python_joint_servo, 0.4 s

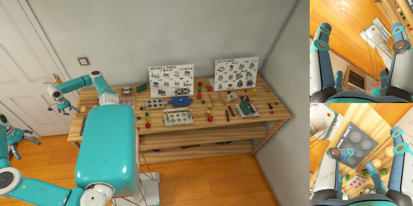R joints 38 75 -28 113 84 -101 138, 393 -399 252, 0 -1 -100, -12 -99 1, 29, tips 0 -21 123, 71 0 123, 0 21 123, -71 0 123. L joints 110 13 -71 54 -75 100 -24, 465 -54 419, 0 0 -100, 0 -100 0, 126, tips 0 73 123, 73 0 123, 0 -73 123, -73 0 123. Torso joints 596. Base. Camera -225 409 1211, -2 -65 -76, -100 8 -4
right.servo_j([0.660, 1.301, -0.490, 1.971, 1.473, -1.770, 2.406])
right.gripper.move(0.029)
right.move_thumb(0.000, -0.021, 0.123)
right.move_index(0.071, 0.000, 0.123)
right.move_middle(0.000, 0.021, 0.123)
right.move_ring(-0.071, 0.000, 0.123)
left.servo_j([1.921, 0.226, -1.231, 0.950, -1.317, 1.748, -0.417])
left.gripper.move(0.126)
left.move_thumb(0.000, 0.073, 0.123)
left.move_index(0.073, 0.000, 0.123)
left.move_middle(0.000, -0.073, 0.123)
left.move_ring(-0.073, 0.000, 0.123)
torso.move(0.596)
base.move(0.000, 0.000, 0.000)

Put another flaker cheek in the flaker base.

right.servo_j([0.660, 1.301, -0.491, 1.969, 1.473, -1.770, 2.404])
right.move_index(0.072, 0.000, 0.123)
left.servo_j([1.922, 0.223, -1.231, 0.944, -1.317, 1.749, -0.419])
base.move(-0.024, 0.000, 0.015)
